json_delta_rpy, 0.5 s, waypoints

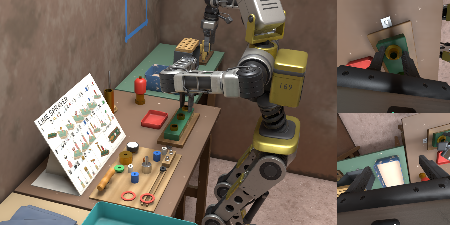R 312 -346 280, 0 0 -100, 0 100 0, 110. L 348 -117 61, 0 0 -100, -87 50 0, 39. Base. Camera -106 1689 1021, 25 -85 -47, -95 -30 4

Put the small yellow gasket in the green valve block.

{"right": {"position": {"x": 0.3, "y": 0.2, "z": -0.1}}, "left": {"position": {"x": 0.2, "y": 0.1, "z": 15.1}, "grip": 0.42}}
